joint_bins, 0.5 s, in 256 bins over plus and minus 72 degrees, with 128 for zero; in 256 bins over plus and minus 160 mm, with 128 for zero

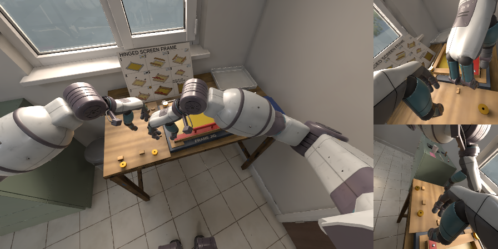R joints 68 37 -60 126 59 -72 4, 512 41 131, 0 0 -100, 32 95 0, 43, tips 22 26 153, 33 89 154, 9 90 155. L joints 60 56 -47 128 52 -68 23, 593 152 139, 1 0 -100, -81 59 -1, 42, tips 22 -27 153, 34 -89 155, 9 -90 154. Torso joints 486. Base. Head -8 54. Camera 185 -10 642, 59 -8 -80, -13 -99 0

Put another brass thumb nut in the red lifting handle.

129 117 117 113 138 135 99 91 128 128 128 128 128 128 128 128 128 107 160 134 147 130 151 129 91 128 128 128 128 128 128 128 128 128 128 128 128 128 128 128
